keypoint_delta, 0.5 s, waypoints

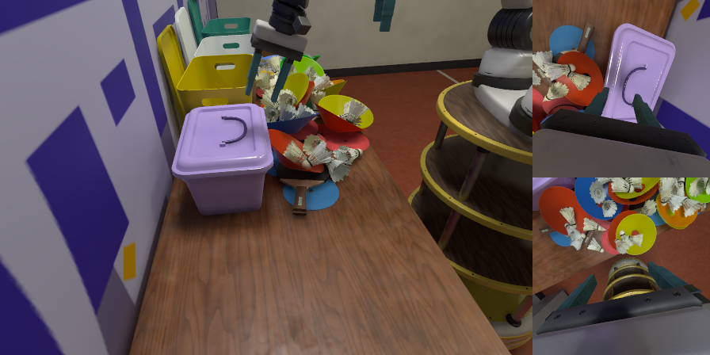R 298 182 912, 0 100 0, 14 0 99, 110. L -23 282 705, -35 94 -3, -93 -35 -9, 53. Camera 542, -3 60 80, 100 4 0

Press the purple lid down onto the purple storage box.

R499500500500501500500501500 L505493500486497499520507502
